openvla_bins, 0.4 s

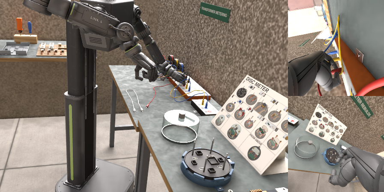R 7 -54 1062, -8 91 40, 98 15 -14, 12, tips 14 22 91, 14 57 92, 5 37 62, -8 34 55, -18 33 50. L 289 -83 1930, 81 50 30, -19 -26 95, 1, tips 12 -27 91, 16 -45 93, 6 -38 52, -9 -37 46, -19 -36 42. Base. Camera 731, 8 -91 -40

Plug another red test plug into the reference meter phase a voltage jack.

128 128 128 128 128 128 37 128 128 128 128 128 128 128 128 128 128 128 128 128 128 128 128 127 128 128 128 128 0 128 133 130 128 123 132 128 128 129 128 129 129 129 129 129 128 128 128
